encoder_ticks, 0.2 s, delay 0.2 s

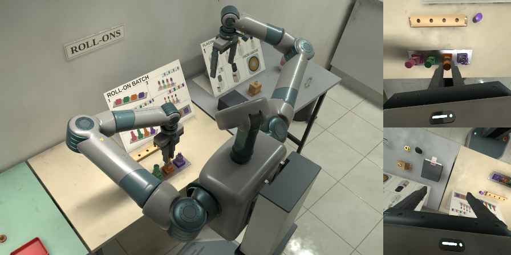R joints 133 75 -106 110 -71 110 -143, 454 -484 1117, 0 -1 -100, 0 100 -1, 128. L joints 101 7 -100 120 -85 76 110, 401 -63 903, 0 0 -100, -4 -100 0, 22. Torso joints 644. Base. Camera -239 694 2137, 40 -56 -72, -78 -63 6
3561,2896,844,3297,1242,3303,421,128,3202,2122,905,3418,1083,2916,3300,22,644,0,0,2048

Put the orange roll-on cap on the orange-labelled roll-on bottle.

3560,2896,844,3297,1242,3302,420,128,3181,2120,893,3420,1053,2913,3040,0,645,0,0,2048
